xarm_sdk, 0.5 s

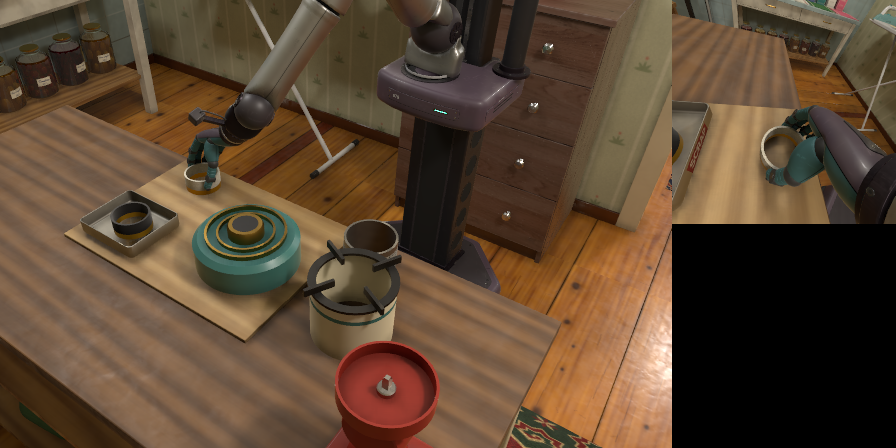R 555 -271 39, 34 -13 -93, -36 -93 0, 70, tips 15 5 124, 21 90 125, 4 91 125, -13 86 122, -28 87 109. Camera 1244 607 771, -63 -46 -63, -60 80 2
arm.set_servo_cartesian([554.5, -271.2, 39.3, -179.9, -21.6, -21.1])
arm.set_gripper_position(622)
arm.move_thumb(15.4, 5.1, 124.5)
arm.move_index(21.1, 89.8, 125.4)
arm.move_middle(4.1, 91.1, 125.0)
arm.move_ring(-12.5, 86.0, 121.6)
arm.move_little(-27.7, 87.1, 108.9)

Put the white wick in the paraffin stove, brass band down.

arm.set_servo_cartesian([560.3, -259.0, 97.2, -179.9, -21.6, -20.2])
arm.set_gripper_position(489)
arm.move_thumb(15.4, 8.6, 124.6)
arm.move_index(21.1, 88.2, 125.5)
arm.move_middle(4.1, 89.3, 125.1)
arm.move_ring(-12.5, 85.1, 121.6)
arm.move_little(-27.8, 87.2, 108.9)
